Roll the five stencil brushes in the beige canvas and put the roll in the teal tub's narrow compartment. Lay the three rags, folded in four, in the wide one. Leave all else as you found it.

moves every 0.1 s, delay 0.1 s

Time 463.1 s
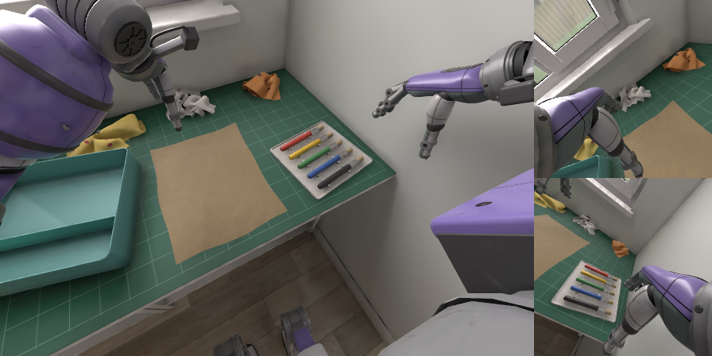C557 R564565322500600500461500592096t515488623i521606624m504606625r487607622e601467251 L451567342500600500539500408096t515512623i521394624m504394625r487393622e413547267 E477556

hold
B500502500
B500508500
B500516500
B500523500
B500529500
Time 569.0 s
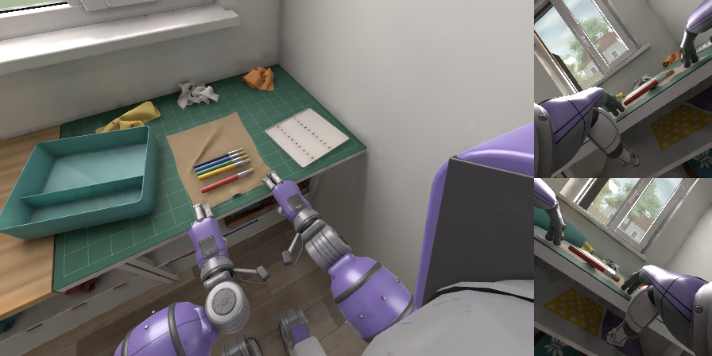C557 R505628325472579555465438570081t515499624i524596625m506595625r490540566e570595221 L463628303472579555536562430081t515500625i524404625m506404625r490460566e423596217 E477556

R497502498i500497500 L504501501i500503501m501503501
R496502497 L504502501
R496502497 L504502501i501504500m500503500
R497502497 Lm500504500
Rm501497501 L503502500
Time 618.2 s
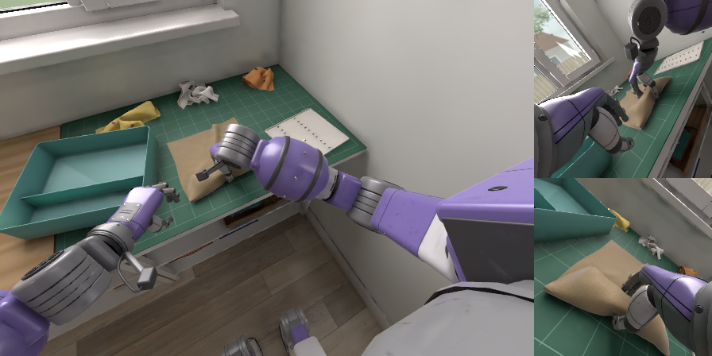C557 R471620339500600499450501587044t515523624i524583626m506582625r490543555e553588296 L445606304503593537492537407030t515476625i523430625m506431625r490460566e389565208 E477556

hold
hold
hold
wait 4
Rt500507499i499495500m500494499r500500501
R500502499t500497500i499500500m500499500r500498505
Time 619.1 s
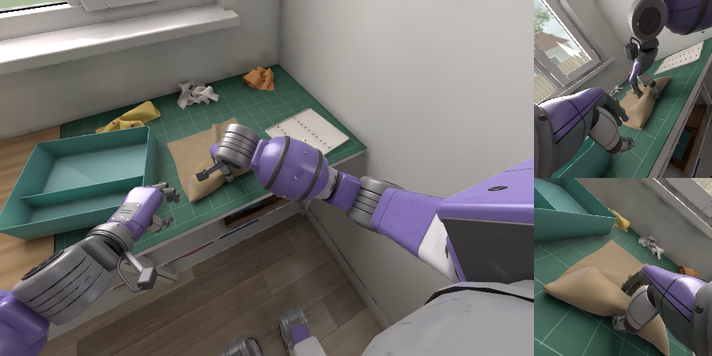C557 R471620339500600499450501587044t515523624i524582625m507582625r490543555e553588296 L445606304503593537492537407030t515476625i523430625m506431625r490460566e389565208 E477556

Rt500486501i500505500m500505500r500497507
Rt500483500i500506500m500507500r500499505
Rt500486500i500507500r500499506
Ri500507500m500507501
Ri500507500
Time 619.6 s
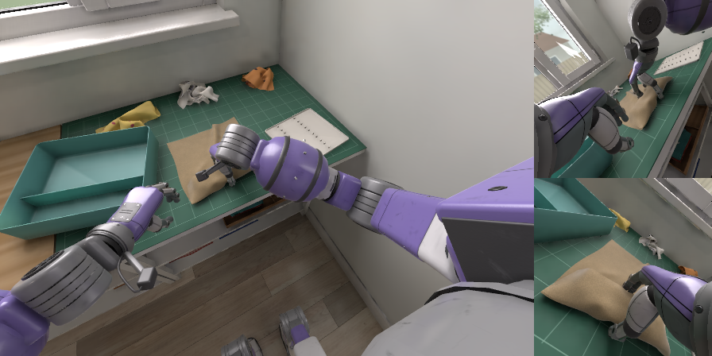C556 R471620339500600499450502587064t515506624i523585625m506586625r490540564e553588296 L445606304503593537492537407030t515476625i523430625m506431625r490460566e389565208 E477556

Ri501507500m500505501
Rm500506501
hold
Ri500501500
R499501501i500499500m500507501
R499501502i500497500
R499500502m500507501
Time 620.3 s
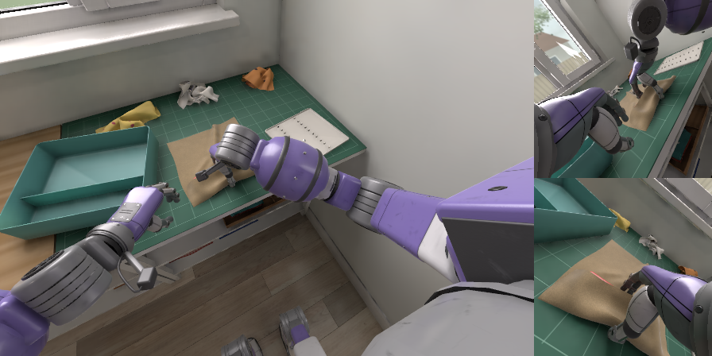C556 R471620339501600499450502587070t515505624i524591625m506588625r490540566e553588296 L445606304503593537492537407030t515476625i523430625m506431625r490460566e389565208 E477556

hold
hold
R500500501
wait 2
Rm500501500
hold
Rm500499500
hold
Rm500499500
Rm500498500
R500499500
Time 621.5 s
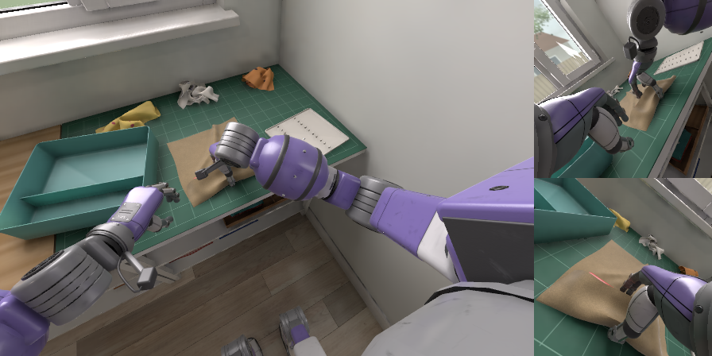C557 R470620339501600498450502587070t515505624i524589625m506591626r490540566e553588297 L445606304503593537492537407030t515476625i523430625m506431625r490460566e389565208 E477556

R500497500m500498500
R499494501m500498500
R499491501
R499489501
R500488500
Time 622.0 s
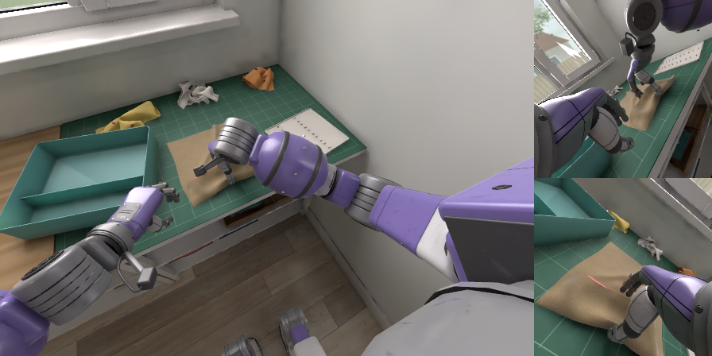C557 R470617339501600498450502587069t515505624i524589625m506588626r490540566e552587297 L445606304503593537492537407030t515476625i523430625m506431625r490460566e389565208 E477556

R500488500
R499489501
R499488502
R500489504
R501489507500499500500
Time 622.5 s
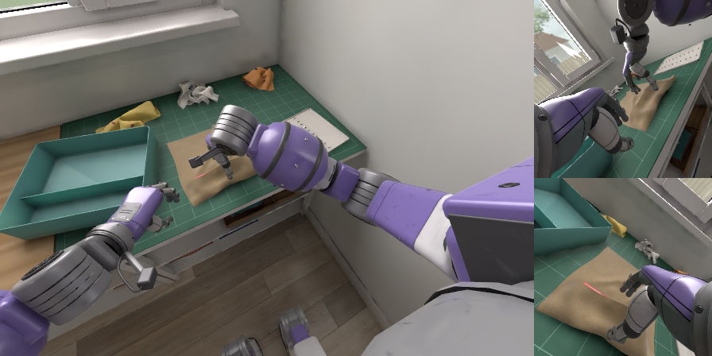C557 R470611340501600498450502587069t515505624i524589625m506588626r490540566e551586299 L445606304503593537492537407030t515476625i523430625m506431625r490460566e389565208 E477556

R502489510501497500500
R502489513501497500500
R503489514501497500500
R503489515500497500500
R503489515500497501500
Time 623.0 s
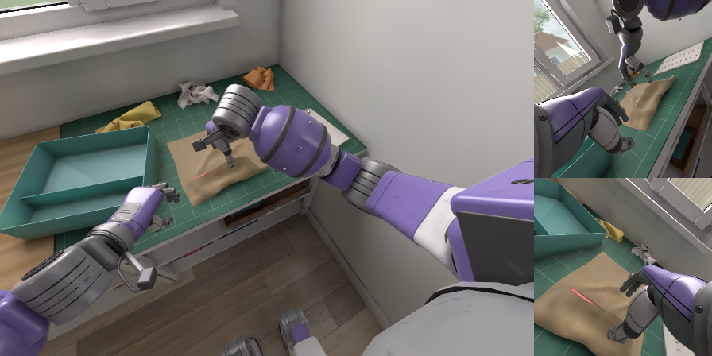C557 R471605346501600499446501584069t515505624i524589625m506588626r490540566e551583303 L445606304503593537492537407030t515476625i523430625m506431625r490460566e389565208 E477556

R502490513501497501500
R501493509
R501495506500499500500
R500497503500499500500
hold
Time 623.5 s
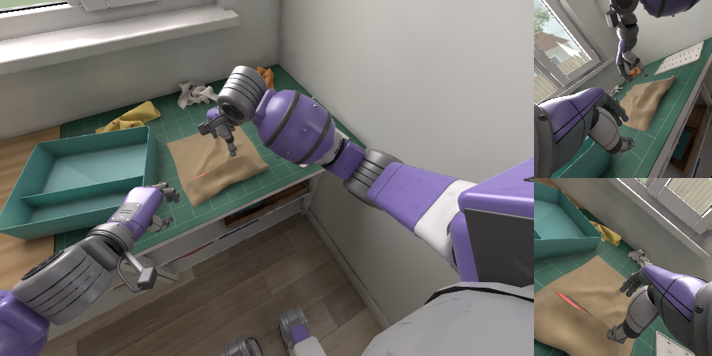C557 R472601351500600500443500582069t515505624i524589625m506588626r490540566e552580306 L445606304503593537492537407030t515476625i523430625m506431625r490460566e389565208 E477556

R500500500
hold
R501501500t500495500i500505500m500505500 L501500501500499499500t500505500i500495500m500495500
R503502499500500501500t500492500i500508500m500509500e506499501 L502500504499497498500t500511500i500489500m500489500
R505503497499500502500 L504501508498495497500t500516500i500485500m500485500
R506503496499500503500 L506501512497493496500t500518500i500483500m500483500
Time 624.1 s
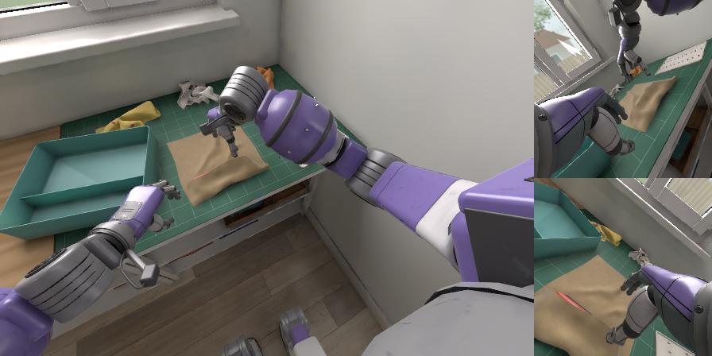C557 R473601351499600500443500582081t515499624i524595625m506595626r490540566e553579306 L445606305504593536495536407045t515483625i523423625m506423625r490460566e390566209 E477556

R507503496499500504500 L508500514496491496500t500518500i500483500m500483500
R508504495500500504500 L508500515496491495500
R508504495500500504500 L508501515496491495500
R508504495499500504500 L508501515496490495500
R508504496499500504500 L507501515496490496500
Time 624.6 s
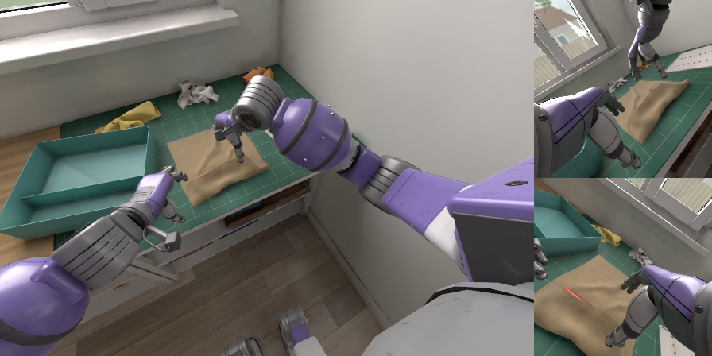C557 R476603348492600499443496582085t515497624i524597625m506597626r490540566e559581303 L449606312507595530512529405085t515503625i523404625m506404625r490460566e395573218 E477556

R508505495499500504500 L508500515496491496500
R508504495500500504500 L508501515496491495500e513509523
R507504495499500504500 L507501515496491495500
R507505495499500504500 L507501515496490495500
R508504496499500504500 L508501515496490495500
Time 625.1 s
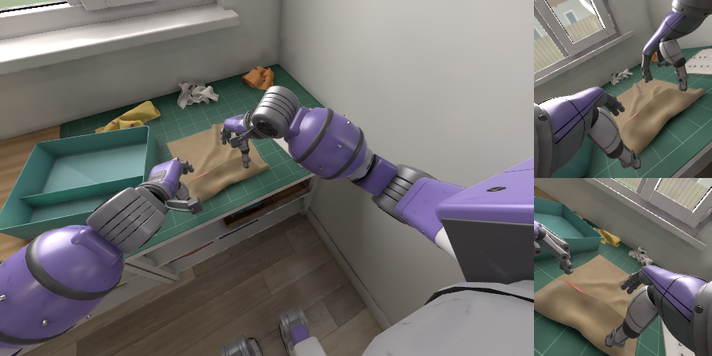C557 R480605346485599498443494582085t515497624i524597625m506597626r490540566e566583299 L453607319510597524530520407085t515504625i523403625m506403625r490460566e403579230 E477556

R507506495500499504500 L508502514497492496500
R506507495500499503500 L508504512498494497500
R504510494500500503500 L509508511
R502512494501500503500 L510511510
R501513494501500503500 L509512509500500500500
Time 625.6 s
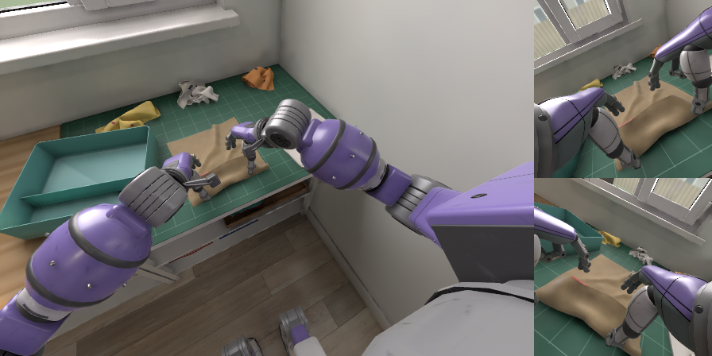C557 R483609343479598497443490582085t515497624i524597625m506597626r490540566e572585294 L458609326513597521541514410085t515504625i523403625m506403625r490460566e411583238 E477556

R501513495501500503500 L508511508
R501512497501500503500 L506511506
R500511499 L503510504
R499509500 L501509503
R499509500 L499509502
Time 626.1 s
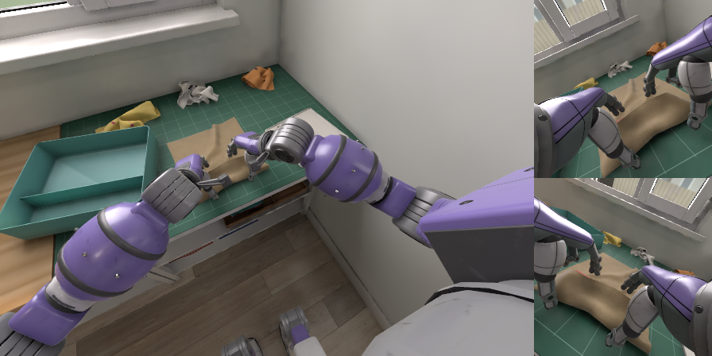C557 R483615341475597499443486581085t515497624i524597625m506597626r490540566e575587289 L461615329513597521541514410085t515503625i523403625m506403625r490460566e415585240 E477556

R500508501 L499508501
R500506501 L499506501e499498500
R499504501 L500504501
hold
hold
